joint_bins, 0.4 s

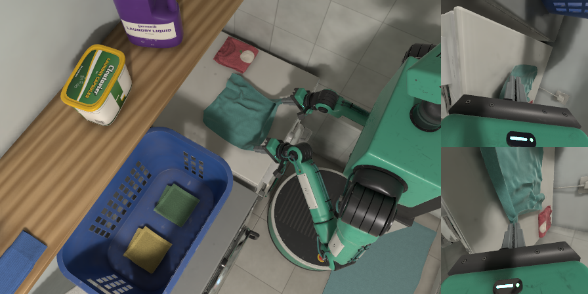R joints -26 -5 -10 128 -14 -56 97, 432 -184 74, 74 -2 -68, 68 -1 74, 3. L joints -12 9 -40 121 -34 -71 -48, 434 71 75, 75 4 -66, 66 -1 75, 2. Torso joints 808. Base. Camera 293 577 1403, 19 -31 -93, -87 -49 -2

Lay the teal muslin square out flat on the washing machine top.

116 129 128 124 127 140 131 0 117 132 126 125 123 135 136 0 130 128 128 128
